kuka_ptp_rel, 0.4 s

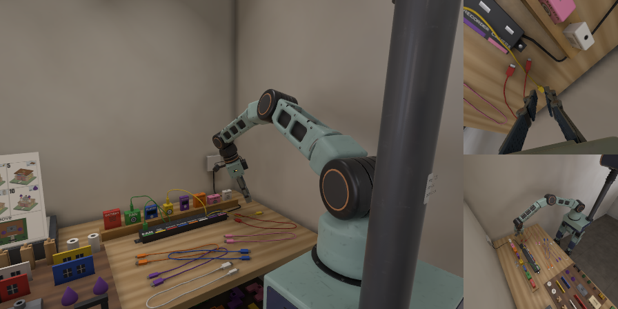R joints 22 65 19 55 -43 70 -49, 640 -252 88, -12 -36 -92, 82 -56 11, 20. Torso joints 434. Camera -192 448 518, 78 -58 -22, -59 -80 0

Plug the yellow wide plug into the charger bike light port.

PTP_REL {A1 8.42, A2 0.31, A3 7.91, A4 2.84, A5 10.94, A6 -8.75, A7 14.05}
SET_torso({t1 -1.0})
